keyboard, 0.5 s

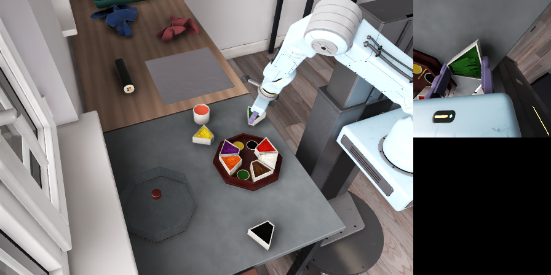R 188 825 836, -23 96 12, 43 -1 90, 57. Base. Camera 865, 0 76 65, 100 -1 0

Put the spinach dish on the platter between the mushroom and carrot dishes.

> a13 r44 s18 q19 x6
